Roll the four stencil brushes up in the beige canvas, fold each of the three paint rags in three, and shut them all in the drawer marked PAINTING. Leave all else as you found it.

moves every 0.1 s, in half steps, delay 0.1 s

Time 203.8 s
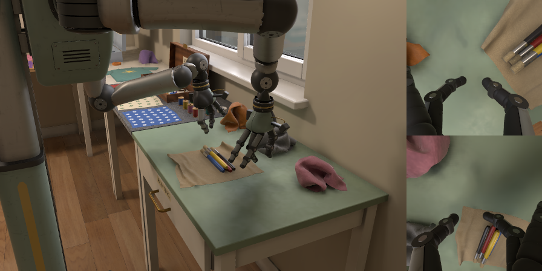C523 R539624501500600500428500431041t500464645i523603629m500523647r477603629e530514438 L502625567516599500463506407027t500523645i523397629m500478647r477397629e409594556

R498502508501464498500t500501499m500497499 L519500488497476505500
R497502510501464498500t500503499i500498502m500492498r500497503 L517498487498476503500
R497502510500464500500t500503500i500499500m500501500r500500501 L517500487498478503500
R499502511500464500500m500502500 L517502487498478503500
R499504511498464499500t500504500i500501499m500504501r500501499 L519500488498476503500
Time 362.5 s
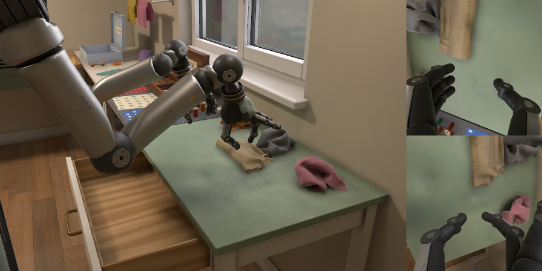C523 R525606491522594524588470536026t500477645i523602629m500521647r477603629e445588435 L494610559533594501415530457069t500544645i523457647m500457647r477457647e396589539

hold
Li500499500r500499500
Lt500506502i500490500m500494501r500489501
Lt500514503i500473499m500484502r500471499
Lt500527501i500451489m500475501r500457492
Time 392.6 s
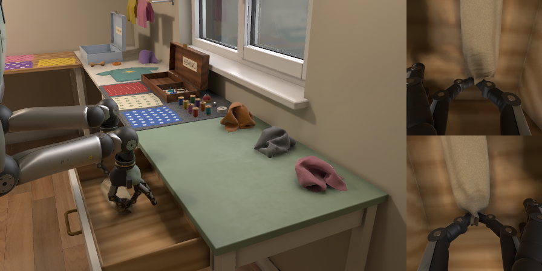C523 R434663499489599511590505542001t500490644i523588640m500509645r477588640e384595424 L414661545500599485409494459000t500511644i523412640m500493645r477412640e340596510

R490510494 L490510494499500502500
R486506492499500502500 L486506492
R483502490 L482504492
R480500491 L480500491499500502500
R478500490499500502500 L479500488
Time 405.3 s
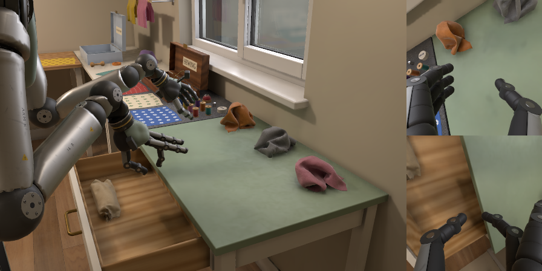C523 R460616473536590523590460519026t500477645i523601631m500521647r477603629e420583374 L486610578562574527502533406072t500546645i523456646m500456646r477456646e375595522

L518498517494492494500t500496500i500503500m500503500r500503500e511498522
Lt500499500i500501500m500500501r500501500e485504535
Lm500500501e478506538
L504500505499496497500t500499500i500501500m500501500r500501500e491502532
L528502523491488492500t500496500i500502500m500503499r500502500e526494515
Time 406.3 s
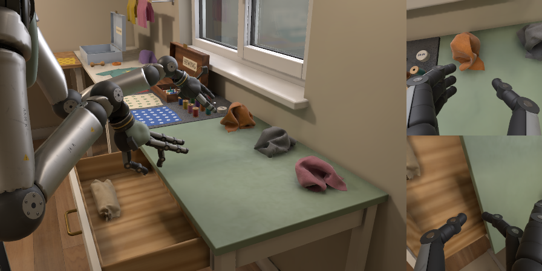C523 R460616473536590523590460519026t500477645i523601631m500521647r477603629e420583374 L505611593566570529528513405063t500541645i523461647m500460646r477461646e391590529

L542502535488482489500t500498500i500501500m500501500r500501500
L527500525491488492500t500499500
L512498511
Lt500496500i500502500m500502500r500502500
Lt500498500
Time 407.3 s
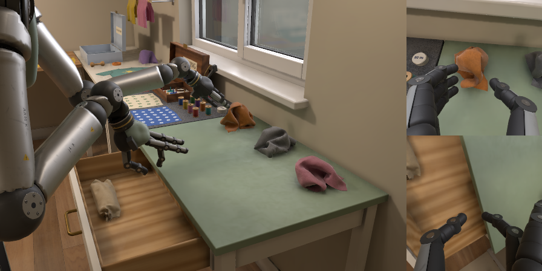C523 R460616473536590523590460519026t500477645i523601631m500521647r477603629e420583373 L515613601568567530541500409055t500537645i523464647m500464646r477464647e402584531

L522524510
L522526510500498500500
L522524510
L520524509
L522524510
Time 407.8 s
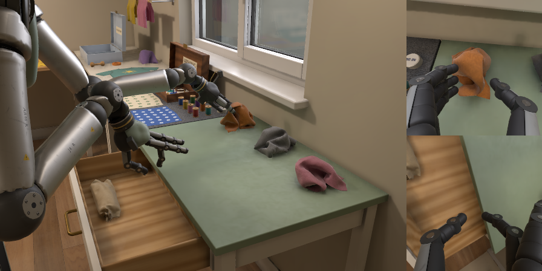C523 R460616473536590523590460519026t500477645i523601631m500521647r477603629e420583373 L521619603567567531542500409056t500538645i523464647m500464647r477464647e406581535

L522526510
L520524509
L515518506
L509510505
L503502502
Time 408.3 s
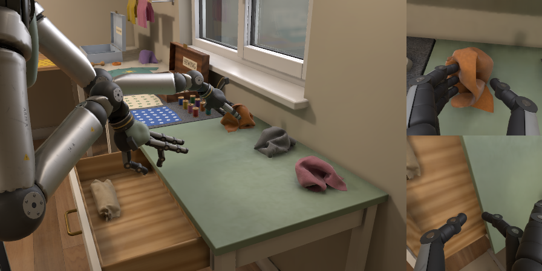C523 R460616473536590523590460519026t500477645i523601631m500521647r477603629e420583373 L527626606567567531542500409056t500538645i523464647m500464647r477464647e412576540

hold
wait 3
Lt500498500i500502500m500502500r500502500
Lt500495500i500505500m500505500r500505500
hold
Lt500495500i500505500m500505500r500505500
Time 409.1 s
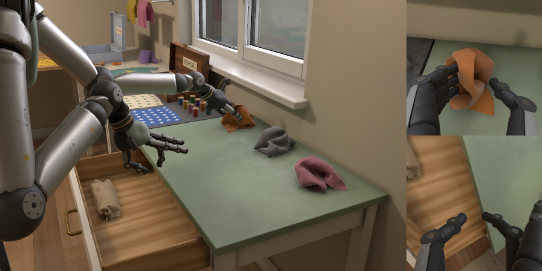C523 R460616473536590523590460519026t500477645i523601631m500521647r477603629e420583373 L528627606567567531542500409051t500536645i523467647m500467647r477466647e412575541

Lt500495500i500505500m500505500r500505500
Lt500495500i500505500m500505500r500505500
Lt500495500i500505500m500505500r500505500
Lt500495500i500505500m500505500r500505500
Lt500495500i500505500m500505500r500505500
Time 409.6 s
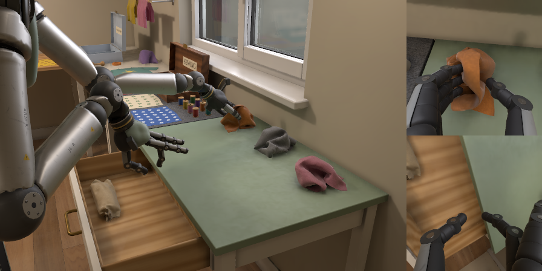C523 R460616473536590523590460519026t500477645i523601631m500521647r477603629e420583373 L528627606567567531542500409038t500529645i523473647m500473647r477473647e412575541

Lt500495500i500505500m500505500r500505500
Lt500495500i500505500m500505500r500505500
Lt500495500i500505500m500505500r500505500
Lt500495500i500505500m500505500r500505500
Lt500495500i500505500m500505500r500505500
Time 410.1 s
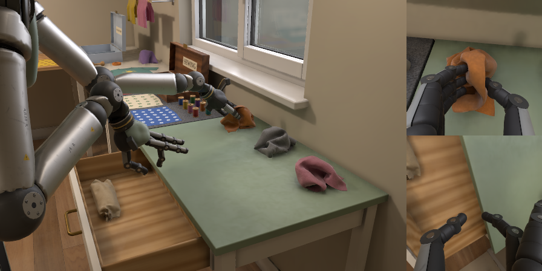C523 R460616473536590523590460519026t500477645i523601631m500521647r477603629e420583373 L528627606567567531542500409025t500523645i523480647m500480647r477480647e412575541

Lt500495500i500505500m500505500r500505500
Lt500495500i500505500m500505500r500505500
Lt500495500i500505500m500505500r500505500
Lt500495500i500505500m500505500r500505500
Lt500495500i500505500m500505500r500505500
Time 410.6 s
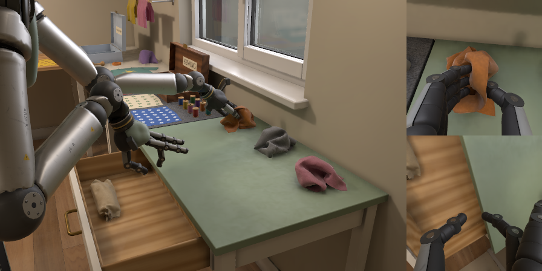C523 R460616473536590523590460519026t500477645i523601631m500521647r477603629e420583373 L528627606567567531542500409011t500516645i523487647m500487647r477487647e412575541

Lt500495500i500505500m500505500r500505500
Lt500495500i500506500m500505500r500505500
Lt500495500i500506500m500506500r500505500
Lt500495500i500506500m500506500r500505500
Lt500494500i500506500m500507499r500505500
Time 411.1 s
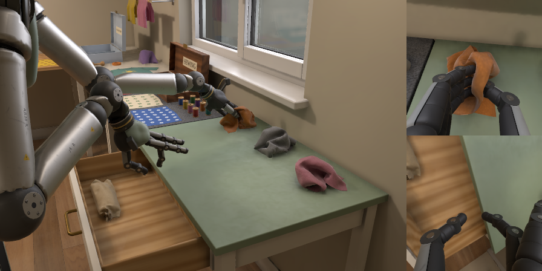C523 R460616473536590523590460519026t500477645i523601631m500521647r477603629e420583373 L528627606567567531542500409001t500511646i523495647m500492648r477494647e412575541

Lt500493499m500508499r500505500
Lt500494497i500502499m500507497r500502499
Lt500489495i500504498m500510496r500504498
Lt500486494i500505498m500512495r500505498
hold
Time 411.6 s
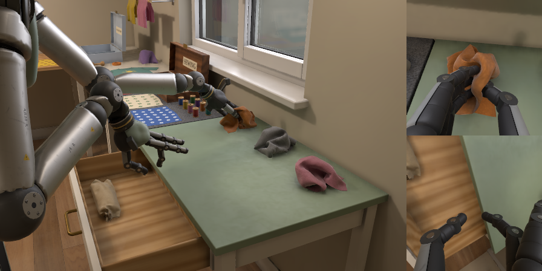C523 R460616473536590523590460519026t500477645i523601631m500521647r477603629e420583373 L528627606567567531542500409001t500510646i523500646m500492649r477500646e412575541

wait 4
Lt500489495
hold
hold
L497492498501500498500
L495486497
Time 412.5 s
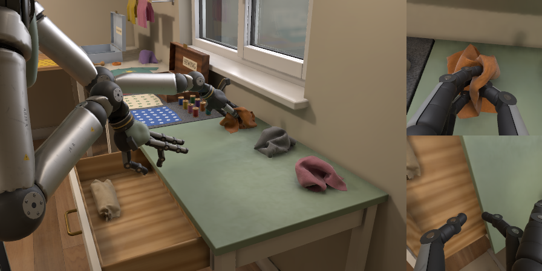C523 R460616473536590523590460519026t500477645i523601631m500521647r477603629e420583373 L528627606567567531542500409000t500508646i523504645m500490650r477503645e412575541

L491478495502500497500
L490472494
L491470492502500497500
L492470493
L491472492500502496500
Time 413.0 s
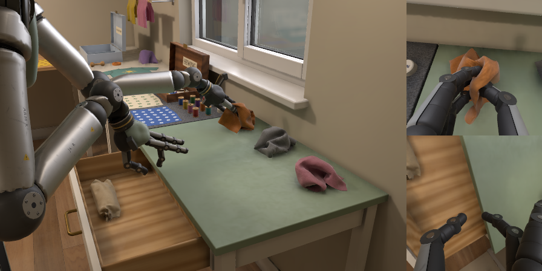C523 R460616473536590523590460519026t500477645i523601631m500521647r477603629e420583373 L526621605569565532542500409000t500508646i523504645m500490650r477503645e410578537

L491470495
L490472494502500497500
L491472495
L494478494502500497500
L496484495e495504502
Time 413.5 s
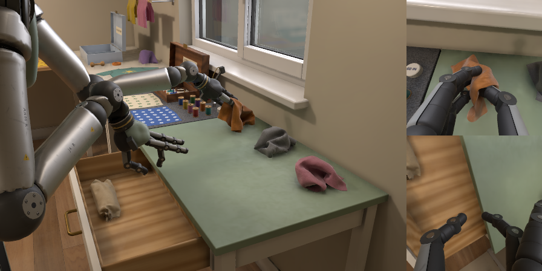C523 R460616473536590523590460519026t500477645i523601631m500521647r477603629e420583373 L524613604571562533541500409000t500508646i523504645m500490650r477503645e408580534

L495492497
hold
hold
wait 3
Rt500496501i500500499m500504501r500498501
Rt500484505i500494505m500517504r500491507
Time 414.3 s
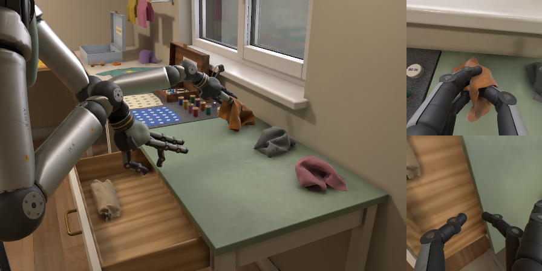C523 R460616473536590523590460519026t500477645i523601631m500521647r477602629e420583373 L524612603572562533541500409000t500508646i523504645m500490650r477503645e406581534

Rt500467505i500487510m500533504r500483512
Rt500454500i500481511m500544500r500476514
Rt500462497i500484509m500535497r500479511
Rm500522495
Rt500485496i500492503m500511497r500494503
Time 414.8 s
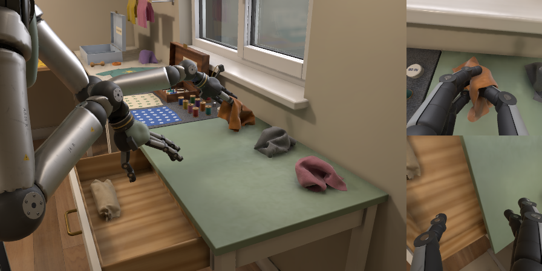C523 R460616473536590523590460519114t500435648i523580644m500566649r477577645e420583373 L524612603572562533541500409000t500508646i523504645m500490650r477503645e406581534

Rt500491497m500506498
Rt500496498m500502499r500498500
R500498500503502499500t500500499i500498501m500499500r500498501 L496492495
R500496500508506498500t500504501i500497501m500497501r500497501 L491482488501502498500
R503494499515512497500t500502500i500496500m500497500r500497500 L483470477501506494500
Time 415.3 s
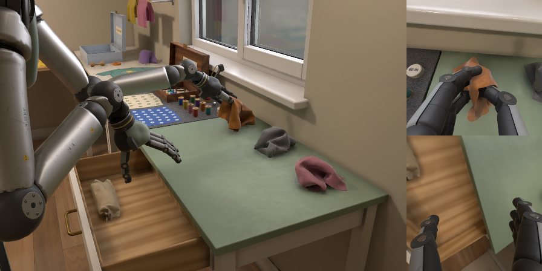C523 R461616473536590524590459517126t500426645i523574647m500572647r477573647e420583373 L524611602572561533541500409000t500508646i523504645m500490650r477503645e406581534

R507490499524518495500t500501500i500499500m500499500r500499500 L478460467502510492500
R506490501522516494500t500504501i500499500m500498500r500499500 L478462469501508494500
R505492503515512497500t500501499i500499499r500499499 L485474478502506497500
R502496505510508499500t500503500i500496500m500496500r500496500 L492482486502504497500
R495494513511504497500t500502499i500496500r500496500e585454493 L490484490502504497500e487508502
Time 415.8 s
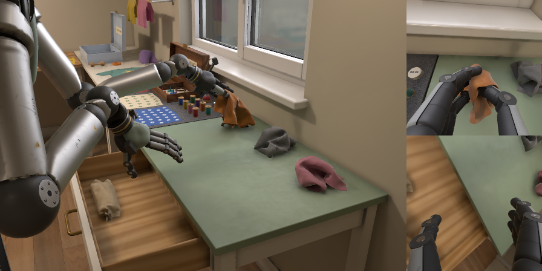C523 R463614473542584533590456499121t500430646i523570647m500569647r477569647e431574365 L519603595577557529535500406000t500508646i523504645m500490650r477503645e402584527

R495492513511504497500t500499500i500500501m500501500r500501500e611436499 L488482489499504497500e483508509
R498498499509508500500t500503501i500498500m500499500r500499500e605428502 L488484489499504497500e484508507
R499502490504506500500t500501500r500498500e564448501 L493488492
Rt500501500i500501500m500499500r500499500e524480502
R490502497t500504500i500499500m500499500r500498500
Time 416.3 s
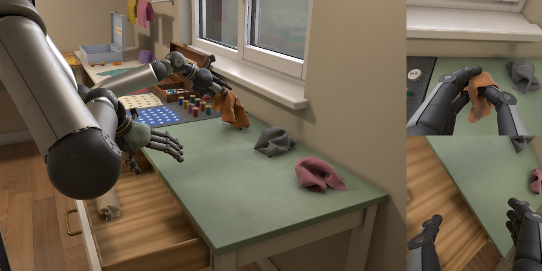C523 R464613473546581537589454491116t500432646i523566647m500566647r477566647e455558364 L518600593579556527533500406000t500508646i523504645m500490650r477503645e398586527

R492502498500500500500t500501499i500499499m500500499r500500499e505508512
Rt500501500i500499500m500500499r500499500e507510516
Rt500498499
Rt500499499i500500499e508510518
Ri500499500e509514526
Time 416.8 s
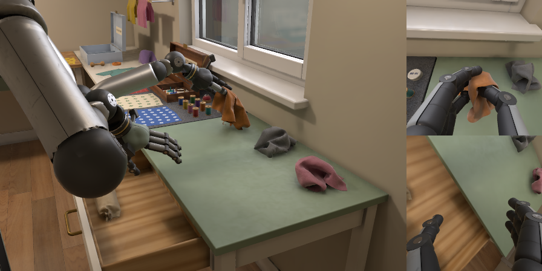C523 R463614473545581537589455491115t500433645i523567647m500566646r477565647e457559366 L518600593579556527533499406000t500508646i523504645m500490650r477503645e398586527

Re512522536
Re514528545
Re511524541
Re507520532
Rt500501500m500498500e504518530
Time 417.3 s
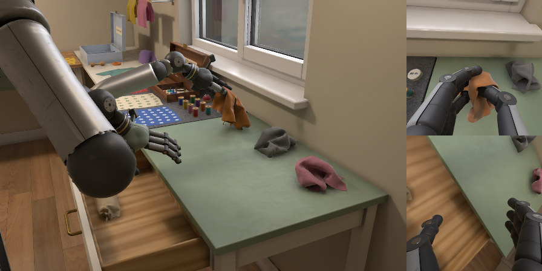C523 R463613473545581537589455491115t500433645i523566647m500566646r477565647e459563372 L518600593579556527533499406000t500508646i523504645m500490650r477503645e398586527

R500496500508508498500t500503500i500496500m500496500r500497500e493522521 L491482488502504497500
R504492500518516496500t500504501i500499500m500498501r500499500 L481464473503508495500e476510498
R507492499524520495500t500500501m500499500r500501500e473516487 L473456462502510492500e468516500
R507490499526522494500t500502500i500498500m500496500r500498500e462516478 L473452462502510492500e469516503
R507490499526522494500t500503500i500496500r500496500e457518478 L474452460502510492500e477510496
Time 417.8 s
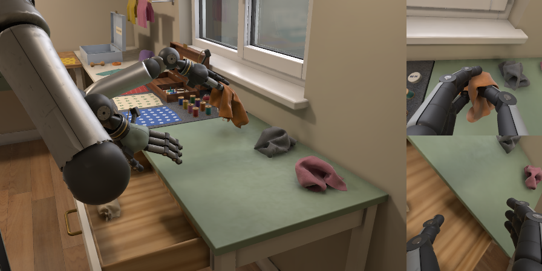C523 R465612473551575542586455475111t500435645i523564647m500563647r477565647e456567375 L514593587582552524528500404000t500508646i523504645m500490650r477503645e394589527

R509490500526520494500t500505500i500495500m500495500r500494500e458516481 L476454461502510492500e482506492
R511492501526518494500t500507500i500493500m500495500r500492500e465506476 L474456460502512492500e484506488
R511492501525514496500t500509500i500495500m500495500r500496500e477492471 L474458457500514491500e480506495
R512492507527504497500t500509500i500496500m500495500r500496500e505460459 L473460450500516488500e481506494
R516492509530494501500t500507500i500496500m500495500r500496500 L471464445499520486500e477508501
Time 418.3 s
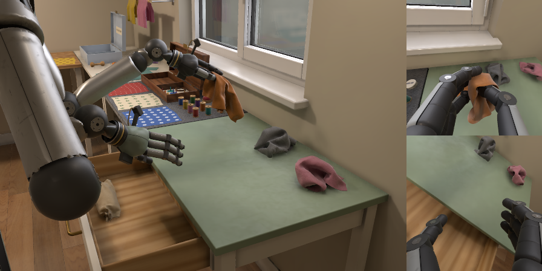C523 R469610474561562550578462451095t500443645i523556647m500555646r477556647e446570368 L507580575588545516517500402000t500508646i523504645m500490650r477503645e387591525

R516494509529486502500t500506500i500496500m500495500 L472466440499522486500e480506498
R516496509528484504500t500505500i500495500m500495500r500495500 L473468439497522485500e486504492
R516496509528486504500t500505500i500496500m500495500r500496500 L471466438497522485500
R516496509528486504500t500500499i500496500m500495500r500496500 L470466439497522485500
R515494511529484502500t500500499i500495500m500495500r500496500 L470466439497524485500
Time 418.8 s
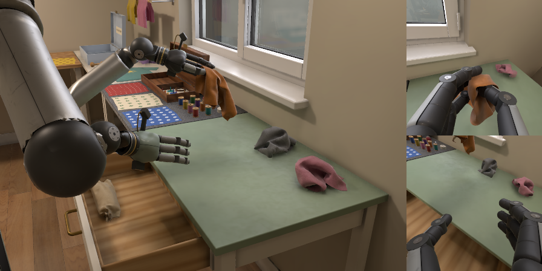C523 R473608477554547570584477451080t500450645i523551647m500548646r477551647e453553357 L500571558595532498498498400000t500508646i523504645m500490650r477503645e382593522

R516496509529486502500t500501500m500495500r500496500 L473466439497524485500
R517496510529486502500t500502500i500495500m500495500r500496500 L473466439497522485500
R517496510528486504500t500504500i500495500m500495500r500495500 L472466440499522486500e480506507
R516496509528486504500t500507500i500495500m500495500r500495500 L470466439500522484500e477506512
R515494511529486502500t500504500i500495500m500496500r500495500 L472468440497522485500e474506517
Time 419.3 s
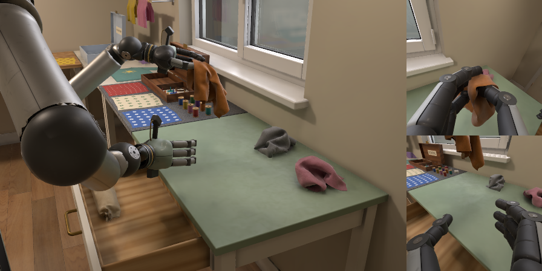C523 R478607479542528586591492459072t500452645i523544647m500542646r477545647e454547354 L493562541596519478478499403000t500508646i523504645m500490650r477503645e377594522

R512494511524490502500t500503500i500495500r500495500 L476472449498520487500e479504516
R509496508518492501500t500503500i500496500r500495500 L481478464499514490500e489502507
R504498505t500505500 L489488480498508495500
R501498503503498499500t500501500i500499500r500500499 L495494493499504497500
Rt500504500i500497500m500497500r500498500
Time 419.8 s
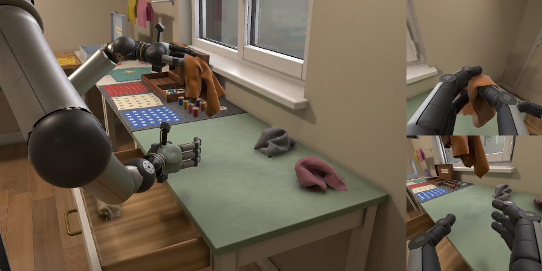C523 R481607481535514593594500465063t500458645i523539647m500539646r477539647e455549356 L489557530593510465465500406000t500508646i523504645m500490650r477503645e372595524

Rt500502500i500499500m500499500r500499500
Rt500503500i500499500m500499500r500498500
Rt500501500m500501500r500500501
Rt500501500r500501500
L496498502
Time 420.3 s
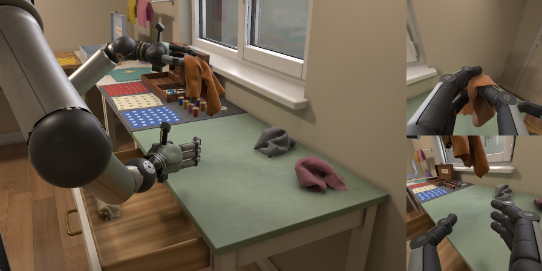C523 R481606482534514593594500465060t500460645i523538647m500537646r477538647e455549356 L489556530593510465465500406000t500508646i523504645m500490650r477503645e373595524

R496500502
L496498502
hold
Rr500499500
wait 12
R509492508503494499500
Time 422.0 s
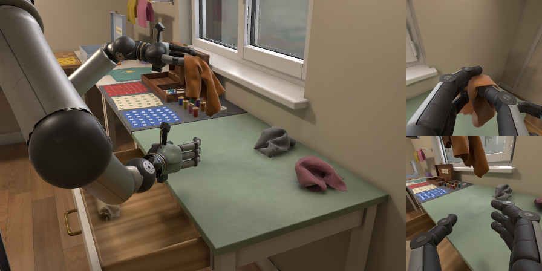C523 R481607482534514593594500465060t500460645i523538647m500538646r477538647e455549356 L488556530593510465465500406000t500508646i523504645m500490650r477503645e373595525

R522488515507488499500t500502500i500498500m500498500r500498500
R536482525510480499500t500503500m500499500
R544478532513474498500t500506500i500497500m500497500r500497500
R549474535515470497500t500502500i500498500
R549476535515470497500t500503500i500498500
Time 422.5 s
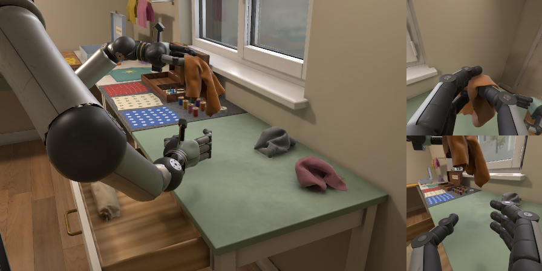C523 R489603487519505598598501481056t500463645i523536647m500536646r477536647e459549360 L489556530593510465465500406000t500508646i523504645m500490650r477503645e373595525

R549476535515472497500t500501500
R546476533513472498500t500502500r500499500e537512553
R537480528510478499500t500506499i500497500m500497500r500497500e534508549
R528486520508484498500t500501500i500499500m500500501r500499500
R512492511i500499500m500498500r500499500
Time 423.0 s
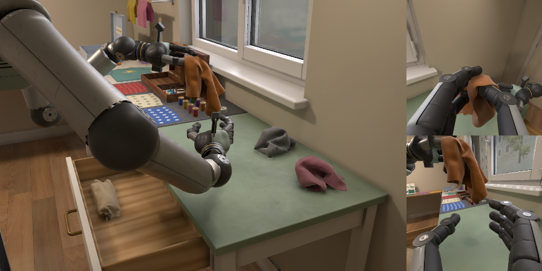C523 R501597496494492600600501506050t500467645i523534647m500534647r477534647e468552372 L489557530593510465465500406000t500508646i523504645m500490650r477503645e372595524

hold
R496498500500500500500r500499500
hold
hold
hold
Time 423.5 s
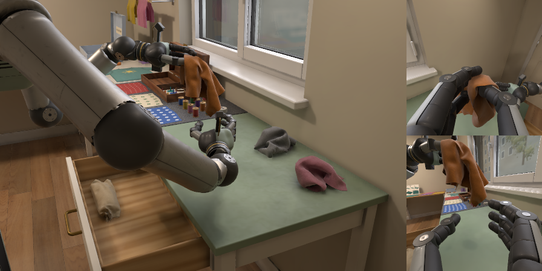C523 R502597497492491599600500508050t500466645i523533647m500533647r477533647e469553375 L488556530593510465465500406000t500508646i523504645m500490650r477503645e372595524

hold
hold
hold
hold
hold
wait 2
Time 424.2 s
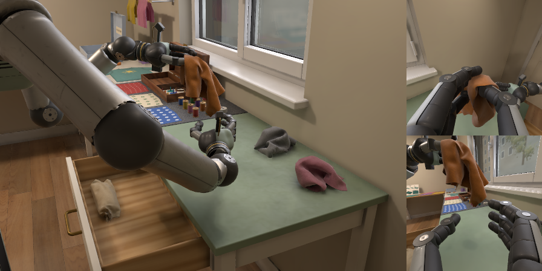C523 R502597497492491599600500508050t500466645i523533647m500533647r477533647e469553375 L488556530593510465465500406000t500508646i523504645m500490650r477503645e373595524

hold
R499498502500496500500 L496498502500504500500e500500516
R497500505503492499500i500499500m500499500r500499500 L498498503500506500500e498498536
R497500510504488500500 L499498502500510500500e499498550
R496502511506486501500t500501500 L499500502500514500500e502496557
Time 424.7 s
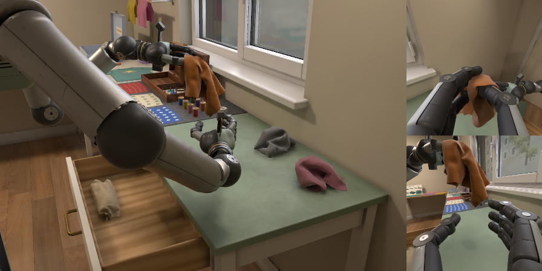C523 R502597497488490599599500512050t500466645i523533647m500533647r477533647e470553376 L489556530592510462462500407000t500508646i523504645m500490650r477503645e372595528

R499502511506484501500m500499500 L498498503500516500500e504492558
R496502511506482501500i500499500m500499500r500499500 L496498502498516499500e505490556
R496500511506484501500 L497498501498516499500e504490553
R496502511506484501500t500501500i500498500m500499500r500499500 L497498501501516498500
R497502510506484501500m500499500r500499500 L499498502501516498500e508484551
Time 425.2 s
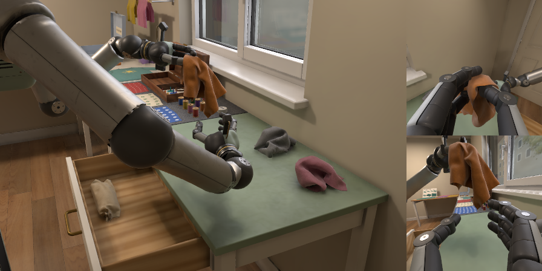C523 R502598500474483595596500527048t500466645i523532647m500532647r477532647e472557384 L489556530586510449449500414000t500508646i523504645m500490650r477503645e372593543

R497502510506484501500 L498500503500516500500
R495502509504486500500 L498498503500514500500e505484544
R496500507502490501500 L497498501500510500500e500488537
Le500494521
hold
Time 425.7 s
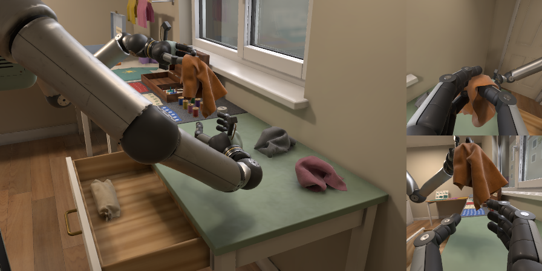C523 R501599502463480591592500538047t500467645i523531647m500531647r477531647e474560393 L489556531579510439439500421000t500508646i523504645m500490650r477503645e373589554

hold
hold
hold
hold
hold
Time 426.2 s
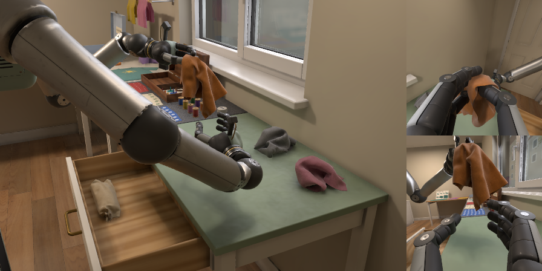C523 R501598502463480591592500538047t500467645i523531647m500531647r477531647e474560393 L489556531579510439439500421000t500508646i523504645m500490650r477503645e373589555

hold
hold
L498500499
hold
L498498499
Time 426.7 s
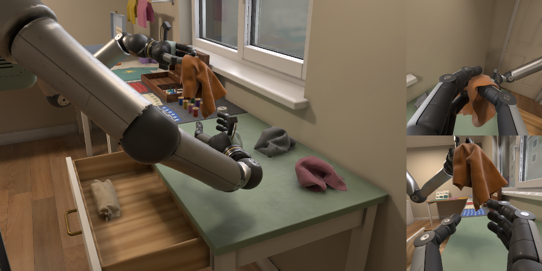C523 R501598502463480591592500538047t500467645i523531647m500531647r477531647e474560393 L489557531579510439439500421000t500508646i523504645m500490650r477503645e373589555

hold
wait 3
R497496505
R494494510
R492492518
R491492525i500501500
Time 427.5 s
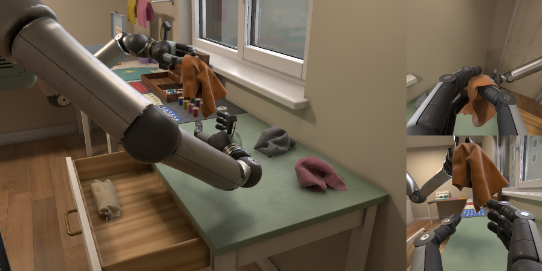C523 R501598504463479590592500538047t500467645i523531647m500531647r477531647e474560394 L489557531579510439439500421000t500508646i523504645m500490650r477503645e373589555

R490492526
R488494525t500499500m500501500r500501500
R488494525
R489492524
R491492520
